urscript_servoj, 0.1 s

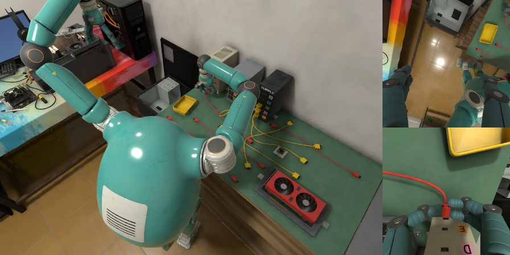R joints 118 33 -79 74 86 -86 -6, 593 7 833, 13 -3 -99, 29 96 1, 9, tips 0 -15 129, 12 10 130, -12 13 130. L joints 47 146 5 83 -35 115 -77, 329 389 1221, 0 0 -100, 0 -100 0, 126, tips 0 75 145, 12 -74 147, -12 -74 147. Torso joints 360. Base. Camera -296 -333 1722, 55 28 -79, 41 -91 -4
servoj([2.0669, 0.5807, -1.3705, 1.2877, 1.5059, -1.5028, -0.1130]) # right
rq_move(237) # right
set_thumb([0.000, -0.015, 0.129]) # right
set_index([0.012, 0.010, 0.130]) # right
set_middle([-0.012, 0.013, 0.130]) # right
servoj([0.8260, 2.5559, 0.0820, 1.4492, -0.6176, 2.0128, -1.3445]) # left
rq_move(0) # left
set_thumb([0.000, 0.075, 0.145]) # left
set_index([0.012, -0.074, 0.147]) # left
set_middle([-0.012, -0.074, 0.147]) # left
set_torso([0.360])
set_base([0.000, 0.000, 0.0000])

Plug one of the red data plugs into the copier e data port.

servoj([2.0733, 0.5725, -1.3876, 1.2321, 1.5170, -1.4864, -0.1600]) # right
rq_move(255) # right
set_thumb([0.000, -0.008, 0.125]) # right
set_index([0.012, 0.004, 0.126]) # right
set_middle([-0.012, 0.006, 0.127]) # right
